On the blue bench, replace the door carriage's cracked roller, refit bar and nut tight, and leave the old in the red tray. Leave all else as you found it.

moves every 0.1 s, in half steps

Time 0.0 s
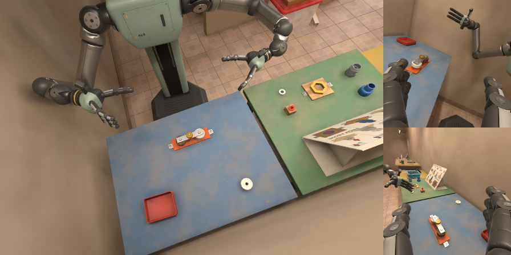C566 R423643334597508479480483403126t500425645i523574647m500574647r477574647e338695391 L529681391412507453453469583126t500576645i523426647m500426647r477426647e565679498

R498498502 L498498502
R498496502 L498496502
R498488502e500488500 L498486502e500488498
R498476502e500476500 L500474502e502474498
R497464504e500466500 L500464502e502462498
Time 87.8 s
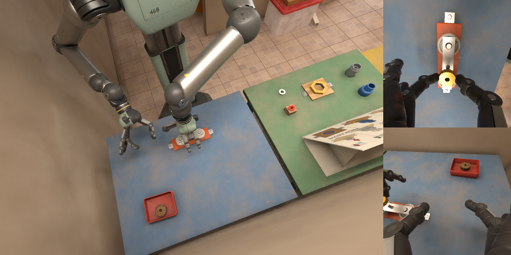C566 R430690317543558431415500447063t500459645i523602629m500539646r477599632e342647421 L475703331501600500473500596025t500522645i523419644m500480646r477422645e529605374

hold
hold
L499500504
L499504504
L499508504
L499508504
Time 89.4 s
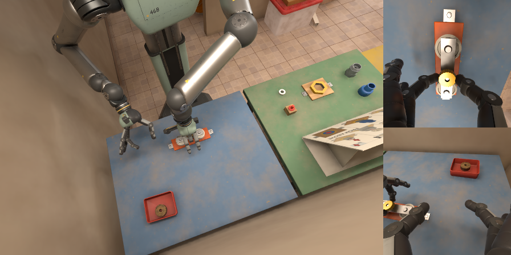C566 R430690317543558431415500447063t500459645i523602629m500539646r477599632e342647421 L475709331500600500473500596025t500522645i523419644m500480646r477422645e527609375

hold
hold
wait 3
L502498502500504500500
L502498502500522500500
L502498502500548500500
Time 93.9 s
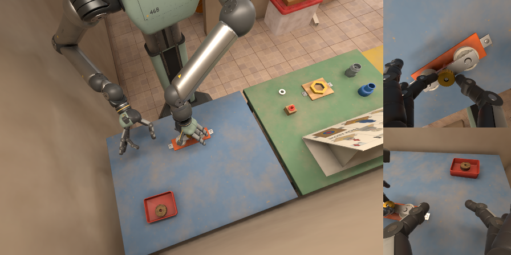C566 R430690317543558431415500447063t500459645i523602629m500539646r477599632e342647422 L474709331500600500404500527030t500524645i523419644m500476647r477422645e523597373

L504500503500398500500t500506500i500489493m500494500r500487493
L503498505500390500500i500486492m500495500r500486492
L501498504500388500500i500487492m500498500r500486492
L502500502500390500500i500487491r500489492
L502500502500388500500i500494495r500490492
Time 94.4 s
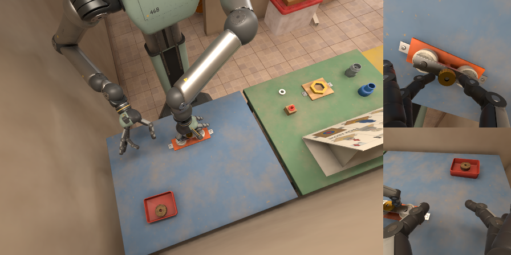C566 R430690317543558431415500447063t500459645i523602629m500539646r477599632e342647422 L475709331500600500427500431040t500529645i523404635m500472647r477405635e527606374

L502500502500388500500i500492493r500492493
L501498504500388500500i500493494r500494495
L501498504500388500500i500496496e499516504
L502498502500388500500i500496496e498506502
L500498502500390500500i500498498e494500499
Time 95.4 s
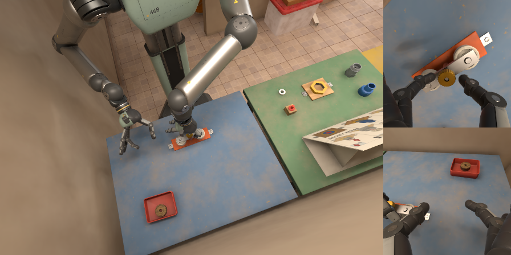C566 R430690317543558431415500447063t500459645i523602629m500539646r477599632e342647422 L475709331500600500596500472040t500530645i523397629m500472647r477397629e528612375

L500498502498388500500e496498499
L501498504500386502500e498494498
L501498504500388502500
L504500503500386500500e498504502
L502500502500386502500e498502500
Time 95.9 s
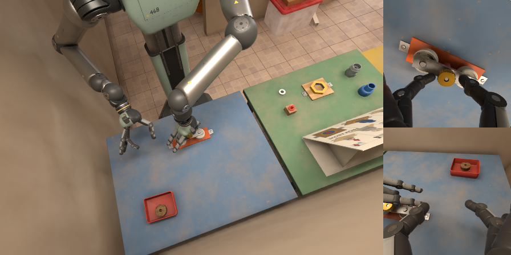C566 R430690317543558431415500447063t500459645i523602629m500539646r477599632e342647422 L475709331500600500571500570040t500530645i523397629m500472647r477397629e528612375

L500498502500388502500e500498500
L499498504500388500500e494498499
L500496502500392500500e494500499
L502498502500406500500
L501500504500430500500
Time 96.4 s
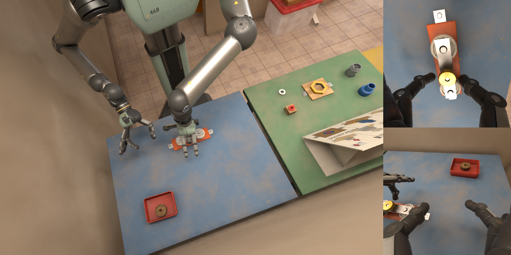C566 R430690317543558431415500447063t500459645i523602629m500539646r477599632e342647422 L474709331500600500490500600040t500530645i523397629m500472647r477397629e528613376

L501500504500460500500
L502498502498486500500
hold
hold
Lt500498500m500502500
L500496502t500495500m500505500
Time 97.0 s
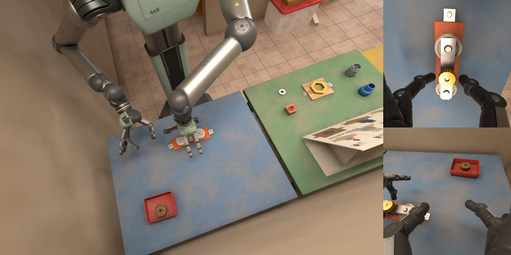C566 R430690317543558431415500447063t500459645i523602629m500539646r477599632e342647422 L475709331501600499473501596039t500529645i523397629m500473647r477397629e528615376

Lm500505500
Lt500495500m500505500
L501498504t500495500m500505500
Lt500495500m500505500
Lt500498500m500501500
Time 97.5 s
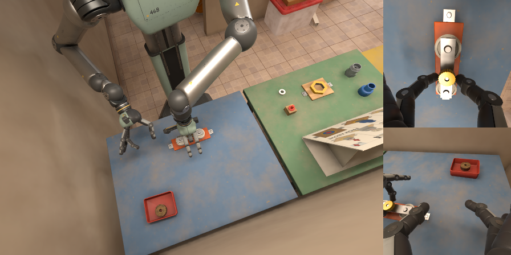C566 R430690317543558431415500447063t500459645i523602629m500539646r477599632e342647422 L474709331501600499473501596028t500524645i523397629m500478647r477397629e528615376

L502498502500504500500t500496499i500502502m500507498r500501501
L502498502500524500500t500492497i500506505m500514495r500504503
L502498502500548500500t500488496m500519493r500506505
L500498502500576500500i500506505r500506505
L499498504500598500500t500488496i500506505m500518493r500506505e493470492
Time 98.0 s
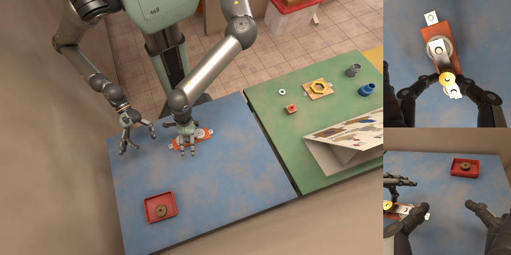C566 R430690317543558431415500447063t500459645i523602629m500539646r477599632e342647422 L474709331500600499516500599025t500522645i523403634m500480646r477403634e528613375

L499496504500610500500i500506505r500506505
L500496502500614500500i500507505r500507505
L500496502500614500500i500506504r500506504
L499496504500612500500e487460493
L500496502500612500500i500504503m500518494r500504502
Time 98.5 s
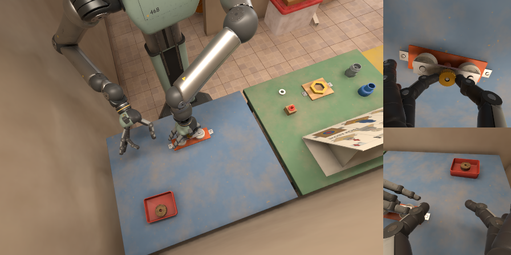C566 R430690317543558431415500447063t500459645i523602629m500539646r477599632e342647422 L475709331500600500594500534025t500522645i523411640m500480646r477411640e526603374

L500496502500614500500i500504503r500504503
L500496502500610500500i500503502r500505503e488478498
L500496502500612500500i500499499e488484498
L500496502500612500500r500500499e494498499
L500496502498612500500r500500499e500504500
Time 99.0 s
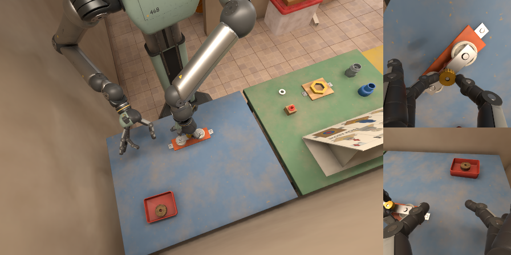C566 R430690317543558431415500447063t500459645i523602629m500539646r477599632e342647422 L475709331500600500583500444025t500522645i523416643m500480646r477417643e524598373

L502496502498614500500r500501500e498500498
L500496502498612500500r500505502e496500497
L500496502498614498500r500506503e496498501
L500496502500614498500e496498499
Re499500496 L500496502500612500500e498502500
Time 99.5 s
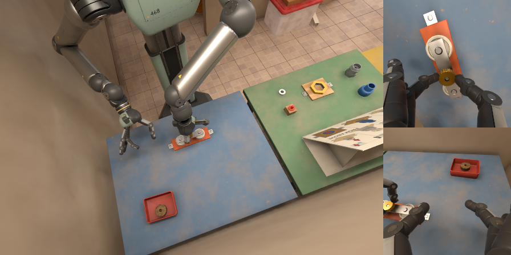C566 R430690317543558431415500447063t500459645i523602629m500539646r477599632e342647421 L475709331500600500492500400025t500522645i523416643m500480647r477421645e523598373

L500496502500612500500e502506502
L502498502498612500500e498500500
L502498502498612500500e496500497
L502498502500612500500e496498499
L502498502500612500500e496500497
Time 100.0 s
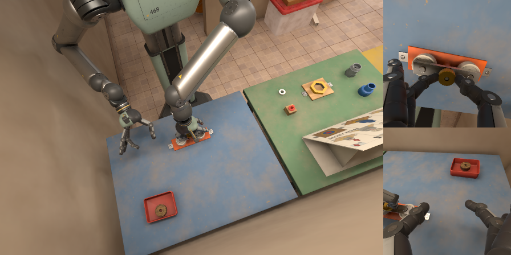C566 R430690317543558431415500447063t500459645i523602629m500539646r477599632e342647422 L475709331500600500409500458025t500522645i523416643m500479647r477422645e524598373

L502498502498610500500e502502500
L502496502498608500500e498498498
L500498502500594500500e496504499
L500498502500574500500
L500496502500542500500
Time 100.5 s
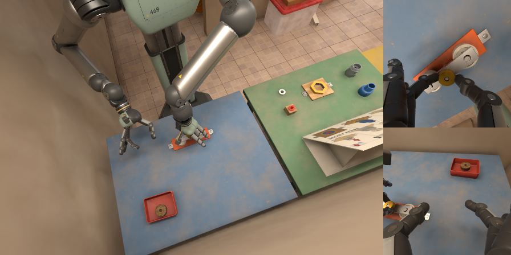C566 R430690317543558431415500447063t500459645i523602629m500539646r477599632e342647421 L475709331500600500410500544025t500522645i523416643m500479647r477422645e524597373

hold
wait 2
Lt500494499i500498499m500510497
L500498500t500499500i500499500m500501500
Lt500501500m500499500
L500498502500494500500
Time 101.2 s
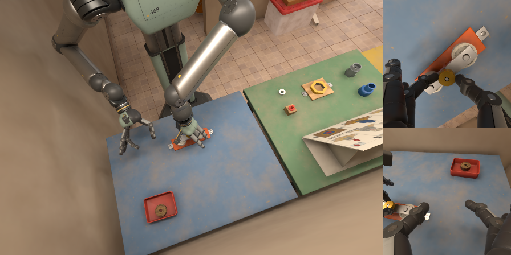C566 R430690317543558431415500447063t500459645i523602629m500539646r477599632e342647421 L475709331500600500414500550027t500523645i523416643m500478647r477422645e523597373

L502498502500476500500t500501500m500499500
L502498502500452500500t500501500m500499500r500498499
L504498503500422500500t500505499i500496498m500495499r500494497
L503500505498400500500t500508499i500489493m500494499r500486492
L501500504500390500500t500506500i500487491m500495499r500486492
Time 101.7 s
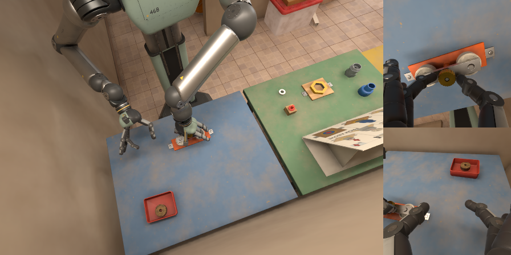C566 R430690317543558431415500447063t500459645i523602629m500539646r477599632e342647421 L475709331500600500400500508033t500525645i523413641m500475647r477419644e525602373

L501500504500388502500t500503500i500492494m500498500r500487491
L502500502500388502500r500488492
L501500504500386500500i500494495r500490493
L502498502500388500500i500494494
L500498502500388500500i500494495r500497497e497518504
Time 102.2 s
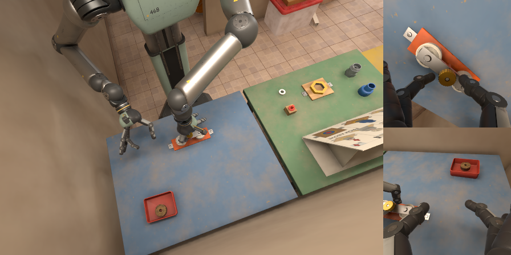C566 R430690317543558431415500447063t500459645i523602629m500539646r477599632e342647421 L475709331500600500452500412040t500530645i523401632m500471647r477399631e528611375

L499498504500388500500
L499498504500390500500e496502499
L502500502500388500500e496496499
L502498502500388500500e496498499
L499498504500386500500e494498499
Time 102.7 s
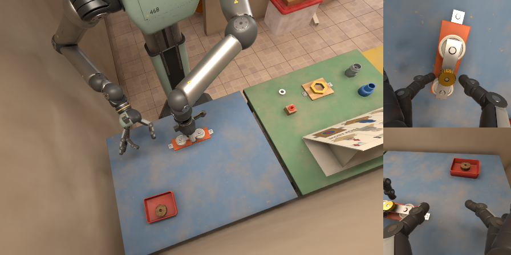C566 R430690317543558431415500447063t500459645i523602629m500539646r477599632e342647421 L475709331500600500543500410040t500530645i523397629m500471647r477398629e528612375

L502498502500386500500e500502502
L502498502500388500500e500502502
L502498502500388500500e496496499
L500498502500386500500e498498502
L499498504498388500500e496500499
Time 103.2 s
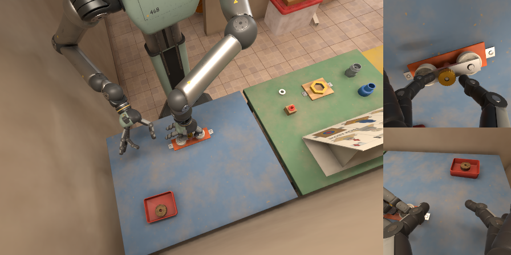C566 R430690317543558431415500447063t500459645i523602629m500539646r477599632e342647421 L475709331500600500600500504040t500530645i523397629m500471647r477398629e528612375

L501498504500388500500e498498500
L502498502500388502500e500502500
L502498502500390502500e500502500
L501498504500388500500e496498499
L499498504500388500500e494500499
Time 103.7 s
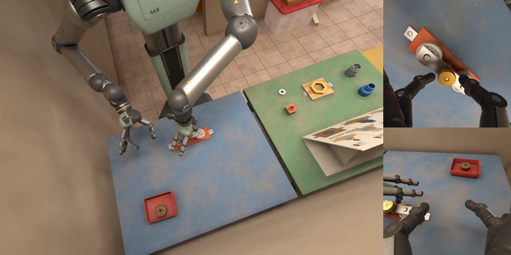C566 R430690317543558431415500447063t500459645i523602629m500539646r477599632e342647421 L475709331500600500555500584040t500530645i523397629m500471647r477398629e528612375

L500498502498392500500
L502498502498408500500
L503500505500428500500
L502500502500460500500
L502498502500486500500
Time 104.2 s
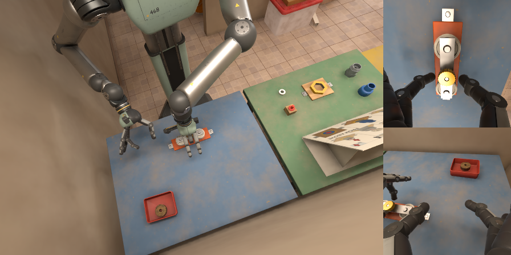C566 R430690317543558431415500447063t500459645i523602629m500539646r477599632e342647421 L475709331500600500473500596040t500530645i523397629m500471647r477398629e528616376

hold
hold
Lt500499500m500502500
Lt500496500m500505500
L499498504500502500500m500505500
Lt500496500m500505500
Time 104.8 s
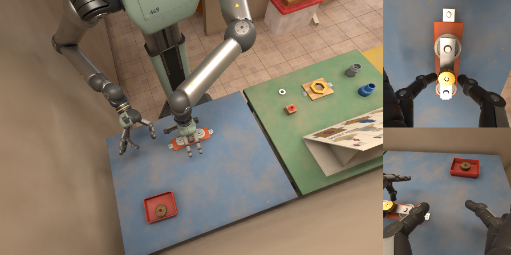C566 R430690317543558431415500447063t500459645i523602629m500539646r477599632e342647421 L474709331500600500473500596033t500527645i523397629m500476647r477398629e528616376

Lt500496500m500505500
L502498502t500496500m500505500
Lt500496501m500501500
L502498502500504502500t500496500
L501498504500522502500t500498499m500506498
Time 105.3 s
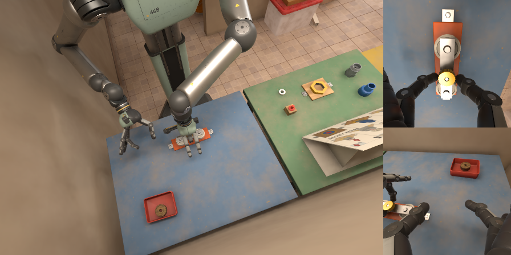C566 R430690317543558431415500447063t500459645i523602629m500539646r477599632e342647421 L474709331500600500474500597029t500523645i523397629m500477647r477398629e528616376

L502498502500546500500t500494498i500503502m500514496r500504504
L502498502498576498500t500490496i500506505m500520493r500506505e493476492
L500498502498600500500i500507505m500520493r500506505
L499498504500612500500t500488496i500506505m500519493r500506505
L499498504500614500500i500506505r500506505
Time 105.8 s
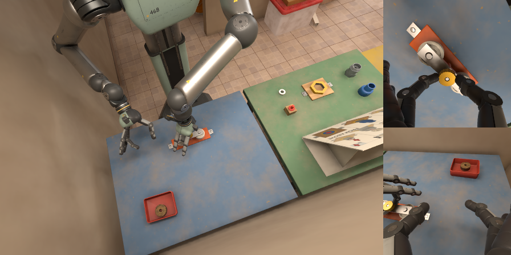C566 R430690317543558431415500447063t500459645i523602629m500539646r477599632e342647421 L475709331500600499555500583025t500522644i523404635m500480647r477404635e528610375

L499496504500610500500i500507505r500507505e489464492
L499496504500612500500r500507505
L500498502500612500500i500507504
L500496502500614500500i500507504r500505503
L500496502500612500500i500507504e481462494
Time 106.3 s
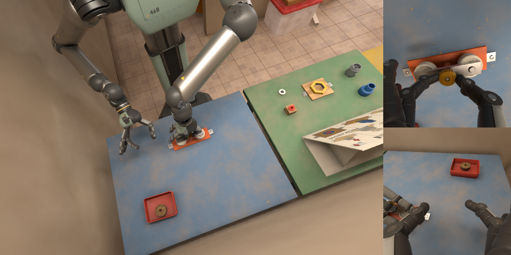C566 R430690317543558431415500447063t500459645i523602629m500539646r477599632e342647421 L475709331500600500600500504025t500523645i523413641m500480647r477411640e525602373

L500496502500612500500i500507504e483474494
L500496502498612498500r500503501e494494501
L500498502498612500500e496498499
L502496502500612500500i500502501r500503502e495498497
L502496502500612500500r500505502e496502497
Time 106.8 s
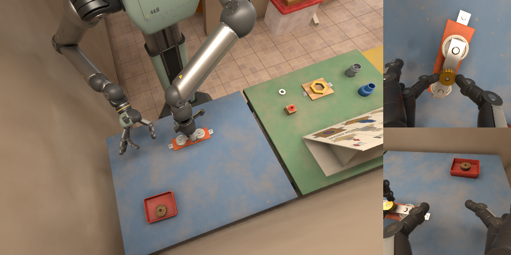C566 R430690317543558431415500447063t500459645i523602629m500539646r477599632e342647421 L475709331500600500552500415025t500523645i523420644m500480647r477416643e524598373

L500496502498610500500e498502498
L502496502498612500500i500501500r500502501e498500498
L502496502498612500500r500502501e496498497
L500496502500612500500e494498499
L500498500500614498500i500501500e492502500
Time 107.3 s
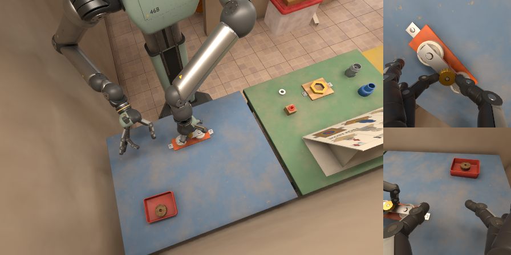C566 R430691317543558431415500447063t500459645i523602629m500539646r477599632e342647422 L475710331500600500443500418025t500522645i523421645m500480647r477421645e524598373

L500496500498614500500e498506498
L500496502498612500500e500500500
L502498502500612500500e496500499
L500496502500612500500e496500499
L500496502500608500500e500500502
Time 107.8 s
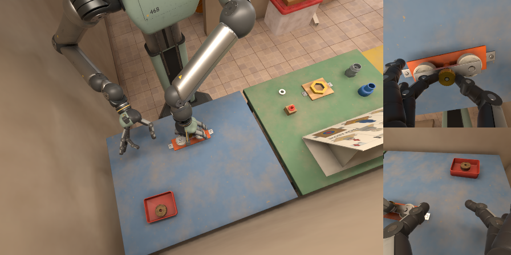C566 R430690317543558431415500447063t500459645i523602629m500539646r477599632e342647422 L475710331500600500400500507025t500522644i523422645m500479647r477422645e523598373

L500496502498594500500
L500496502498574500500
L500496502500540500500
L500496500500514500500
hold
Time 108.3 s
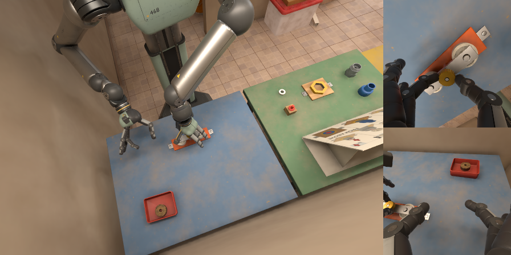C566 R430690317543558431415500447063t500459645i523602629m500539646r477599632e342647421 L475710331501600500414501550025t500522645i523422645m500479647r477422645e522595372

hold
L502498502500500500500
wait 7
Lm500518494
Lt500495499m500509498
L500496502500498502500t500501500m500500501
Lm500499500
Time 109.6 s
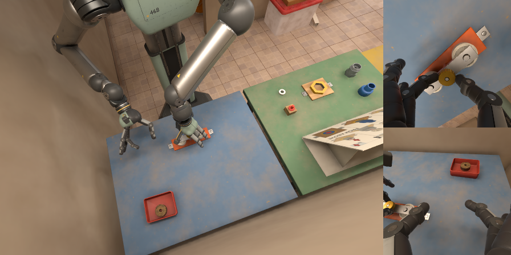C566 R430690317543558431415500447063t500459645i523602629m500539646r477599632e342647421 L475709331500600500413500550027t500523645i523422645m500478648r477422645e522595372

L500498502500496502500
L500498502500476500500t500501500m500500499
L502498502500452500500m500499499
L502498502500424500500t500506499i500497499m500495499r500497499
L501500504500400500500t500506500i500488493m500494499r500487493
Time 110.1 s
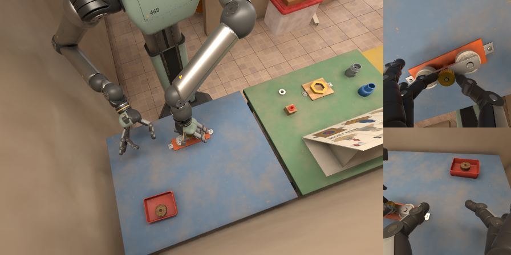C566 R430690317543558431415500447063t500459645i523602629m500539646r477599632e342647421 L474709331500600500400500508033t500526645i523421644m500475647r477420645e524598373

L501500504500390500500t500505500i500486492m500495500r500486492
L501500504500388500500i500486492m500498500r500486492
L502498502500390500500i500489493r500488491
L502498502500388500500i500491494r500489492
L501500504500388500500i500492493
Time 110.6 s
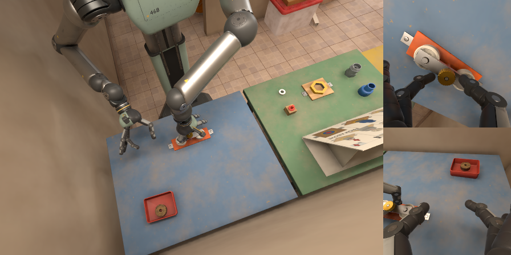C566 R430690317543558431415500447063t500459645i523602629m500539646r477599632e342647421 L474709331500600500443500418040t500529645i523403633m500472646r477401632e527608374

L503500505498386500500i500494495r500495496
L502498502498388500500e501518504
L500498502500386500500e496504501
L500498502500388500500i500499499e496500501
L499498504500388502500e498500500
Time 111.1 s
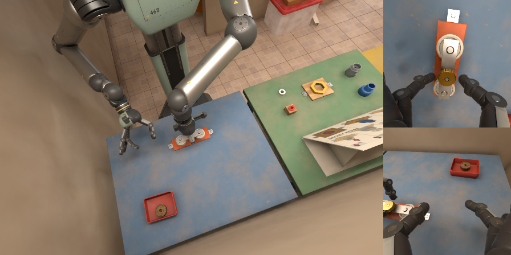C566 R430690317543558431415500447063t500459645i523602629m500539646r477599632e342647421 L474709331500600499544499410040t500529645i523398629m500472646r477397629e528612375

L501498504500390502500e500502500
L501498504500390500500e496498499
L502498502500388500500e494498499
L500498502500386500500e496502501
L500498502500390502500e500498500
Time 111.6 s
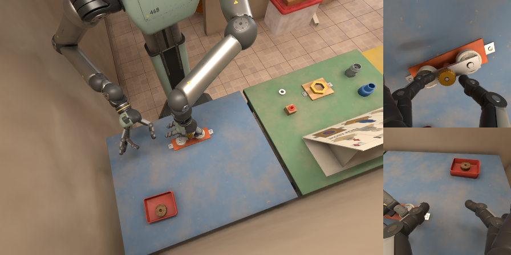C566 R430690317543558431415500447063t500459645i523602629m500539646r477599632e342647421 L474709331500600500600500494040t500529645i523398629m500472646r477397629e528612375

L499498504500390502500e500500500
L502498502500390500500e498502502
L502500502500386500500e494498499
L501498504500388500500e496500499
L501498504500388500500e496500499
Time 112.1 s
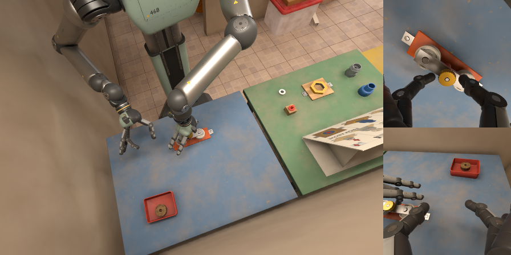C566 R430690317543558431415500447063t500459645i523602629m500539646r477599632e342647421 L474709331500600500555500584040t500529645i523398629m500472646r477397629e528612375

L502498502500388502500e500502500
L500498502498392502500e500504500
L501498504500406500500
L501498504500428500500
L502498502500460500500
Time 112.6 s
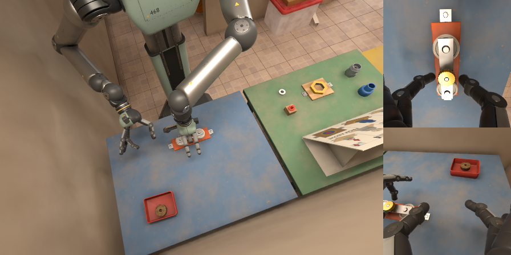C566 R430690317543558431415500447063t500459645i523602629m500539646r477599632e342647421 L474709331500600500478500598040t500529645i523398629m500472646r477397629e528615376

hold
hold
hold
L502500502t500497500m500503500
Lt500495500m500505500
hold
